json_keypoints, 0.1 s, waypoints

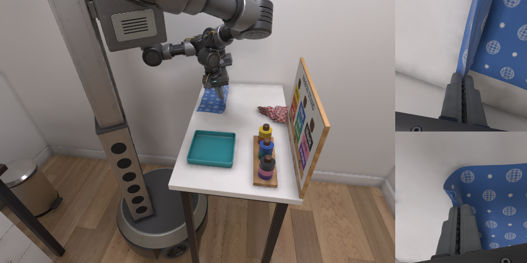R 391 -17 865, 29 3 -96, -83 51 -23, 2. L 496 154 865, 26 -1 -96, -83 51 -23, 2. Base. Camera -34 -901 1451, 24 73 -63, 93 -36 -6
{"right": {"points": [355.8, -21.1, 979.9, 399.7, -22.5, 867.7, 381.7, -11.3, 862.6]}, "left": {"points": [464.9, 154.8, 981.1, 487.3, 159.5, 862.7, 505.6, 148.1, 867.8]}, "base": [0.0, 0.0, 0.000]}

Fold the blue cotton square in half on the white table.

{"right": {"points": [331.5, -11.6, 965.4, 380.3, -10.4, 855.4, 363.9, -0.3, 850.0]}, "left": {"points": [452.0, 165.8, 964.5, 472.2, 170.3, 845.6, 492.8, 157.3, 851.2]}, "base": [0.5, 0.0, 0.000]}
